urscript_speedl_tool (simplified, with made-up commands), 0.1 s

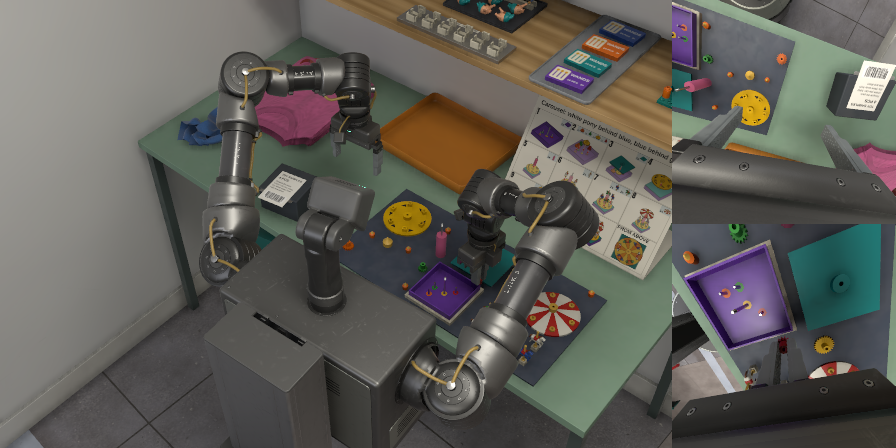R 258 1487 1279, 0 100 0, 74 0 68, 11. L -14 1340 1532, 0 100 0, -79 0 61, 110. Base. Camera 1566, -3 71 70, 100 5 0

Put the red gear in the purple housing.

right: speedl(in_tool([0.085, -0.064, 0.051, -0.02, 0.01, -0.84]), a=5)
right: rq_move(238)
left: speedl(in_tool([0.000, 0.000, 0.000, 0.00, 0.00, 0.00]), a=5)
left: rq_move(0)
set_base([0.000, 0.000, 0.00])
